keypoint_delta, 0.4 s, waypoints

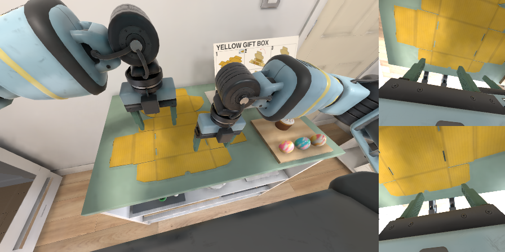R 70 352 217, -10 99 -3, 98 10 20, 92. L -88 274 242, 0 100 0, 98 0 21, 79. Base. Head -12 50. Camera 454, 0 77 64, 100 0 0

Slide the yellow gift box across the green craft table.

R500528500507501502493499498 L499590531483500494521500502 B501499500 E499500
